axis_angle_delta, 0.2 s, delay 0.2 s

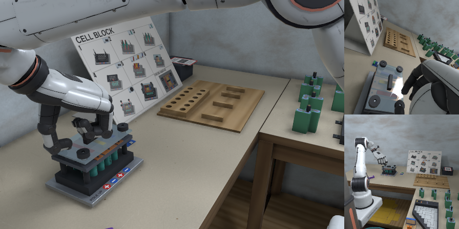R 643 137 126, 10 -6 -99, -24 -97 3, 16, tips 24 40 155, 24 93 157, 9 62 105, -14 57 94, -30 56 84. Base. Camera 173 497 469, 51 -74 -44, -83 -56 0

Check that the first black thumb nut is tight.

position: 1.7 0.2 1.0; rotation: -0.02 -0.01 1.00 14.4; thumb: -0.1 0.0 0.0; index: -0.1 0.0 -0.1; middle: 0.0 0.0 0.0; ring: -0.1 0.0 -0.1; little: 0.0 0.1 0.0
base: 0.0 0.0 0.0
